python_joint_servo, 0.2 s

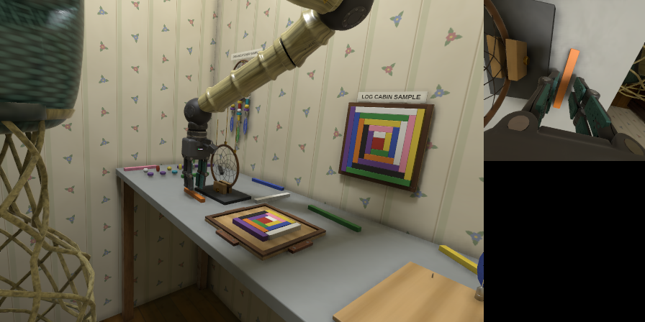R joints 90 30 53 119 -111 -58 27, 535 -52 48, 1 1 -100, -93 36 0, 29. Torso joints 779. Camera -91 -620 289, 83 52 -18, 54 -84 8
arm.servo_j([1.569, 0.521, 0.921, 2.080, -1.937, -1.009, 0.466])
arm.gripper.move(0.029)
torso.move(0.779)

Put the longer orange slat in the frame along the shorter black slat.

arm.servo_j([1.561, 0.516, 0.916, 2.073, -1.946, -1.004, 0.470])
